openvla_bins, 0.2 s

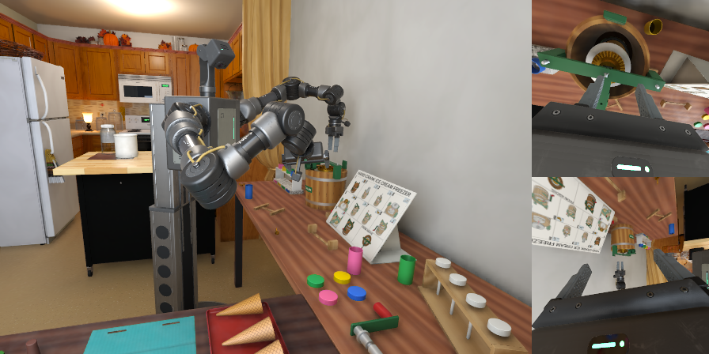R 136 -36 978, 25 33 91, -97 9 23, 110. L 355 -150 1605, -4 97 22, 24 22 -94, 56. Base. Camera 519, 3 -97 -22

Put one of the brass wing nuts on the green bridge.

129 108 173 112 81 59 255 128 128 128 128 128 128 130 128 128 128
